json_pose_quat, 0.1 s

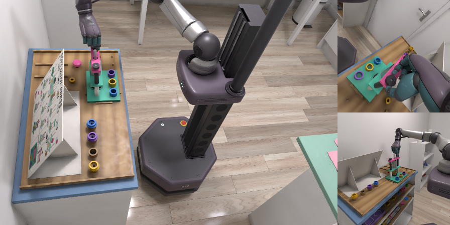R 521 -116 226, 0 -1 -100, -30 95 -1, 19, tips 15 23 124, 15 71 125, 6 43 74, -10 40 66, -21 39 60. Base. Camera 546 880 1116, -25 -55 -79, -97 19 17
{"arm": {"position": [0.521, -0.116, 0.226], "rotation": [0.000, 0.151, -0.989, 0.005], "gripper": 0.019, "thumb": [0.015, 0.023, 0.124], "index": [0.015, 0.071, 0.125], "middle": [0.006, 0.043, 0.074], "ring": [-0.010, 0.040, 0.066], "little": [-0.021, 0.039, 0.060]}, "base": [0.000, 0.000, 0.000]}

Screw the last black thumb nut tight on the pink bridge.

{"arm": {"position": [0.521, -0.115, 0.226], "rotation": [0.000, 0.150, -0.989, 0.005], "gripper": 0.015, "thumb": [0.015, 0.026, 0.124], "index": [0.015, 0.067, 0.125], "middle": [0.006, 0.044, 0.074]}}
